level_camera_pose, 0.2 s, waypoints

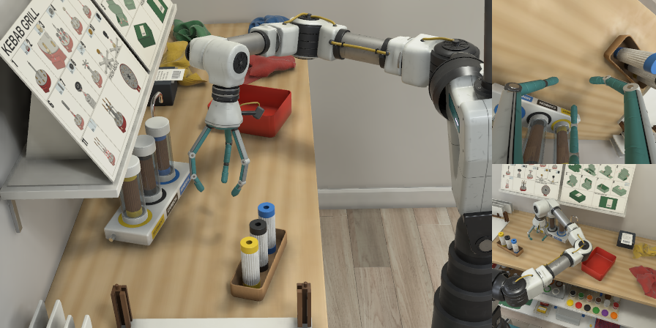R -106 947 1375, -12 97 -22, -18 -24 -95, 74, tips 0 -43 200, 38 22 200, -38 22 200. Base. Camera 1042, -3 54 84, 100 5 0
R474737594488597478482476405074t500500500i500500500m500500500 B500500500

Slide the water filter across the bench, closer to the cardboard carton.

R469736584479598495489492401074m499500500
